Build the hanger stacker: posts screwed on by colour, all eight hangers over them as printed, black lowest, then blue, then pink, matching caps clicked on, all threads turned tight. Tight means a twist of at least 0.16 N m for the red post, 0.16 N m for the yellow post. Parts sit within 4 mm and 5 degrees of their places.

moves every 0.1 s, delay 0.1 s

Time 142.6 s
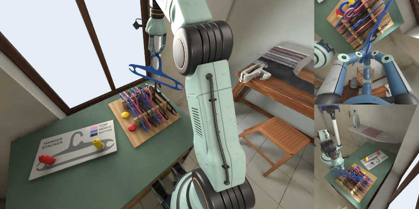C549 R497566397494600497558506581001t500489646i506504646m495504646e524525318

R500541501499517501500
R500546501500508500500
R500543499
R500534499
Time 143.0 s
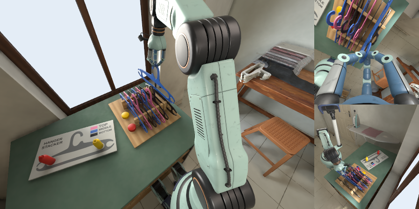C549 R498583398492600497579508561001t500489646i506504646m495504646e525522315

R500522500500500500500
R500513500
R500506500
hold
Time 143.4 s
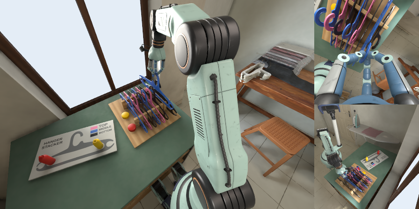C549 R498594397492600497580508560001t500489646i506504646m495504646e524523315

hold
R502503501
R503506502500501500500
R502506502
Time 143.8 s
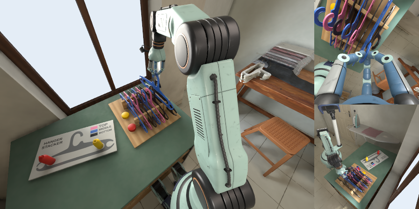C549 R498595398492600497579508560001t500489646i506504646m495504646e524523315

R501506501
R500506500
R500506500
R500504500
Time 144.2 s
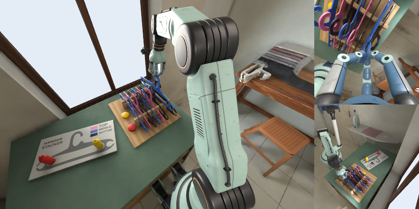C549 R498597398492600497580508559001t500489646i506504646m495504646e524523316

hold
hold
R499506499501500500500
R498513499
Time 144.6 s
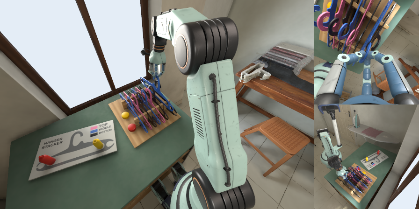C549 R499599398492600497580508559001t500489646i506504646m495504646e524523316

R498521499501500499500
R498527499
R499527499
R500523500501500500500
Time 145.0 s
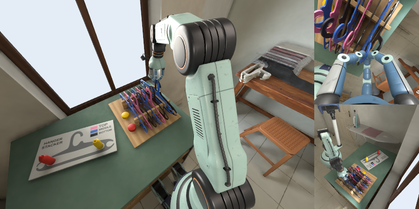C549 R498607397493600498580506560001t500489646i506504646m495504646e523524316

R500517500
R500510500
R500504500
R500501500
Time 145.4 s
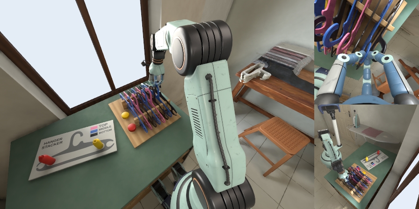C549 R498615397493600499580506560001t500489646i506504646m495504646e523525317

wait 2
Rt500507497i492495496m507495496
Rt500501500i499500500m501500500
Rt500498500i502501500m498501500
Rt500496499i503502499m497502499
Rt500493499i507503499m493503499
Rt500493499i507503500m493503500
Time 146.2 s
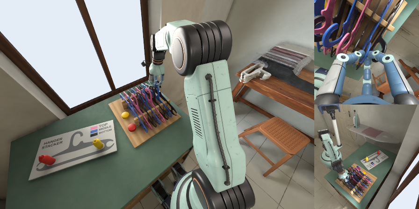C549 R498615397493600499580506560006t500486647i508506646m493506646e523525317

Rt500497500m494502501
R500499500i503501501m496501501
R500496500t500502501
R500490500500496500500
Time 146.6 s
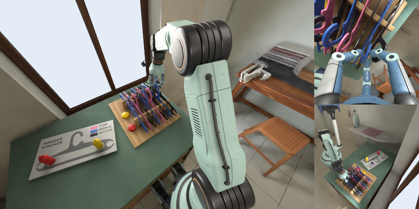C549 R498615397493600499580506560019t500481646i514509646m486508646e523525317

R500483500500490499500
R500479501501481499500i501500500
R500477501502471499500
R501480502502462499500
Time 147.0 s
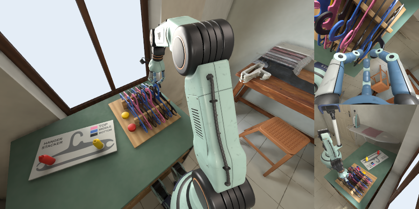C549 R498609398494600499570505571019t500482647i515509646m485509646e523524316

R502486502502456499500
R502491502501453498500
R501493502501452498500
R501495503501451499500
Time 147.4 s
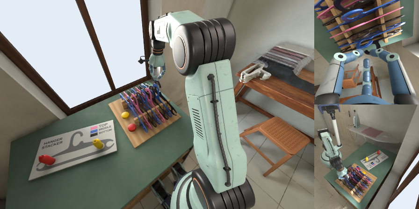C549 R498602398496600498515502599019t500482647i516509646m485509646e523524316

R501496503501452499500
R501497503501451498500
R501497503501451498500
R502497503501451499500
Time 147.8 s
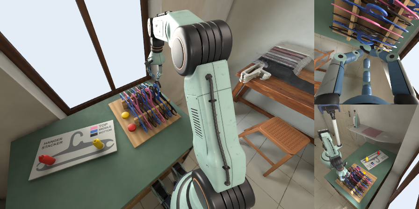C549 R499600400500600498444501583019t500482647i516509646m485509646e523525317

R502498503500452499500
R501499503500452498500
R501500504500451498500
R501503504500452498500
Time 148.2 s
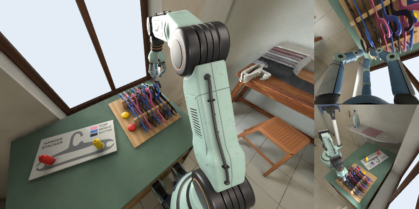C549 R500599401502600499403502524019t500482647i516509646m485509646e522525318

R502507504500454498500
R501512503500460498500
R501516502500468498500
R501516502500479499500
